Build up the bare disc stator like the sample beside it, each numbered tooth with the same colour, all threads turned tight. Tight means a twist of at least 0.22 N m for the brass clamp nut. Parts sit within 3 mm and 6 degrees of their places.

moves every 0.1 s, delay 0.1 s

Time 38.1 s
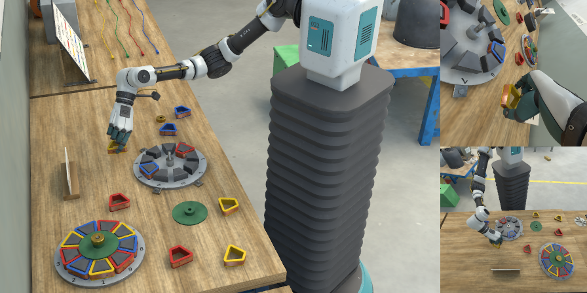C535 R421757623460592493517500402031t516514624i514577625m506544565r490541558l479540553e504715687

R548493465500516500500m500501498r499501499l500501499
R550497463499516500500
R549500465499516500500
R547503467500516500500r500502499l500501499
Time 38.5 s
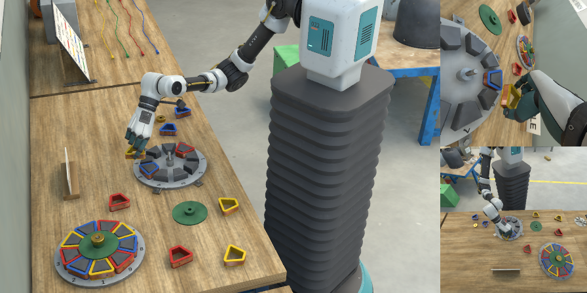C535 R439756610460592501496499400031t515514624i515577625m506545563r490542557l478541551e522728677

R541505471501514500500
R533508476501512501500
R523508484501508501500
R512505492
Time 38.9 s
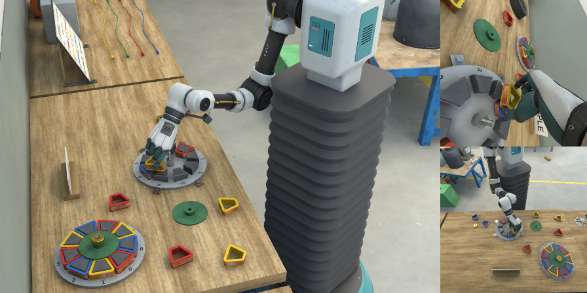C535 R455758599461591509477500403031t515514624i515577625m506545563r490543556l478542551e540734661

R503500498
R500498500500500500500
R500498500
hold
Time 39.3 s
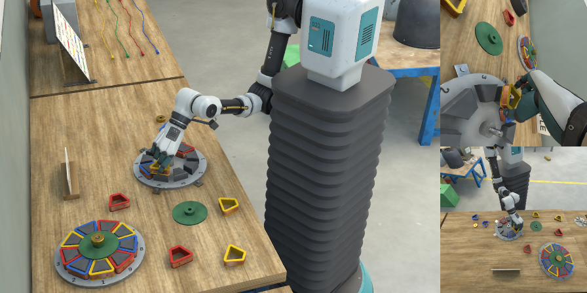C535 R456759598461591510476500403031t515514624i515577625m506545563r490543556l478542551e541734660

R501500498
R502502497
R502504498
R501504499
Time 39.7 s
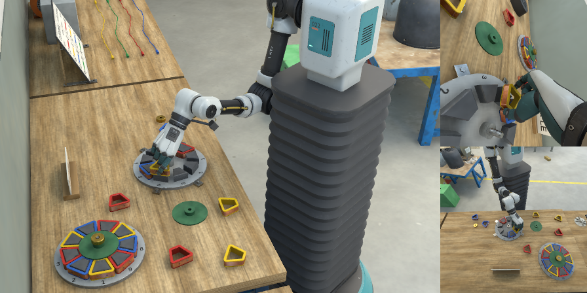C535 R456760597461591510476500403031t515514624i515577625m506545563r490543556l478542551e541734660

R501505500
R501504500
R501504500
R501504500
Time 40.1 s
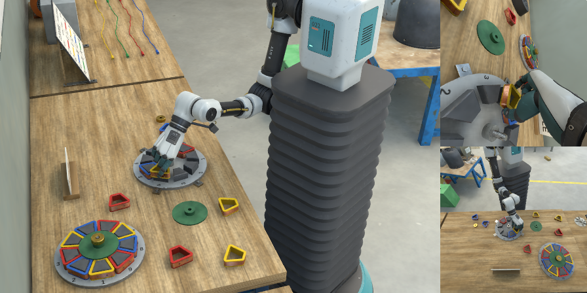C535 R456763597461591510476500403031t515515624i515577625m506545563r490543556l478542551e542735660

R501505500
R501505500
R501505500
R501505500
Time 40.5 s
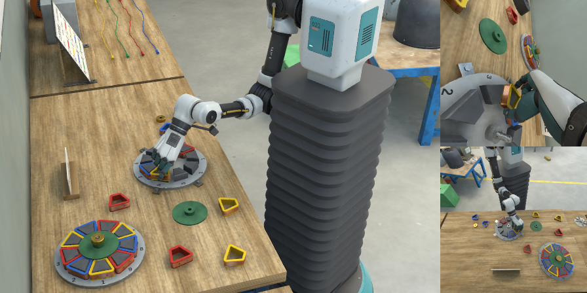C535 R456765597461591510476500403031t515515624i515577625m506545563r490543556l478542551e542735660

R501505500
R501504500
hold
hold
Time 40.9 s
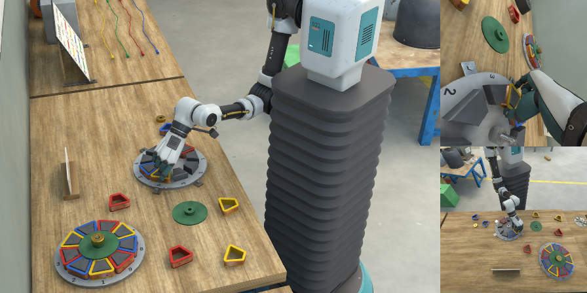C535 R456767597461591510476500403031t515515624i515577625m506545563r490543556l478542551e543735660

R501499500t501522496i503478495
Rt500508499i501491499
R500498500t500499500i500501500
R501494500t500497500i500503500
R501480499500499500500t500495500i500504500
R501465497500495500500t500489500i500510500m500499505r500500503l500499501
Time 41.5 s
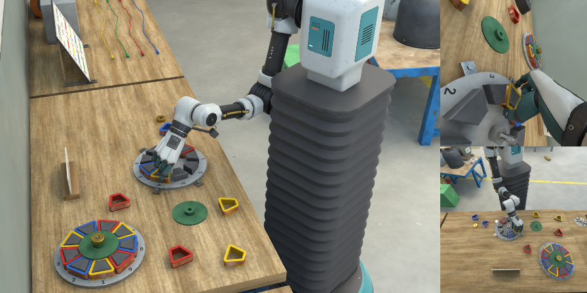C535 R456765597461591510476500403036t515512624i515581625m506545563r490543556l478542551e542735660

R503460494500485500500t500492500m500500506r500498506l501498505
R505464490500475500500t500496500i500506500m500500506r500496505l500498504
R506469487500468500500i500501500m500500506r500498505l501498506
R506473486500464500500m500499505r500501503
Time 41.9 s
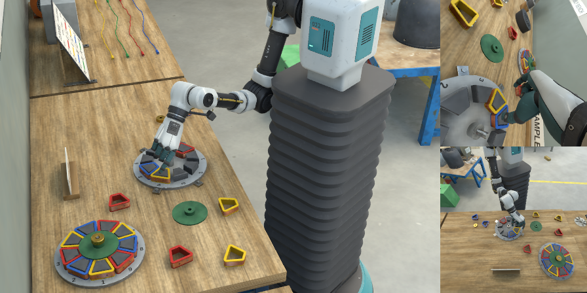C535 R457752594459591500499500400047t515505624i515589626m506544569r490541561l478540555e536733661

R506478486500465499500i500499500m500499504r500501503l501499504
R506482488499470499500r500500502
R504489492499482499500m500500501r500499502
hold
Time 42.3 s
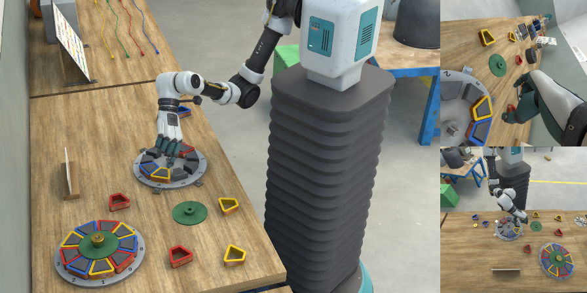C535 R459744589463591483542500409046t515505624i515588626m506543574r490541565l479539559e523729662

R502498500500498500500
hold
R501498500500500500500
B502502500
